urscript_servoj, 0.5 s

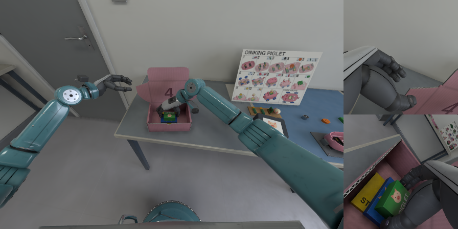R joints 65 11 -52 69 70 -69 -52, 575 6 806, 14 2 -99, 1 100 2, 73, tips 15 3 124, 21 90 125, 4 90 125. L joints 43 43 -25 95 78 -38 50, 631 194 961, 19 -91 -37, -98 -20 0, 40, tips 15 -19 124, 21 -73 126, 4 -75 125. Torso joints 234. Base. Camera 176 -1 1283, 64 -1 -76, -2 -100 0
servoj([1.1352, 0.1867, -0.9128, 1.2103, 1.2180, -1.2072, -0.9131]) # right
rq_move(62) # right
set_thumb([0.015, 0.003, 0.124]) # right
set_index([0.021, 0.090, 0.125]) # right
set_middle([0.004, 0.090, 0.125]) # right
servoj([0.7581, 0.7590, -0.4369, 1.6662, 1.3600, -0.6613, 0.8806]) # left
rq_move(149) # left
set_thumb([0.015, -0.019, 0.124]) # left
set_index([0.021, -0.073, 0.126]) # left
set_middle([0.004, -0.075, 0.125]) # left
set_torso([0.234])
set_base([0.000, 0.000, 0.0000])

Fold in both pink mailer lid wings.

servoj([1.1515, 0.2415, -0.8239, 1.3345, 1.2683, -1.2662, -0.7222]) # right
rq_move(60) # right
set_thumb([0.015, 0.002, 0.124]) # right
set_index([0.021, 0.091, 0.125]) # right
set_middle([0.004, 0.091, 0.125]) # right
servoj([0.7585, 0.7586, -0.4374, 1.6666, 1.3585, -0.6614, 0.8819]) # left
set_index([0.021, -0.074, 0.126]) # left
set_middle([0.004, -0.074, 0.125]) # left
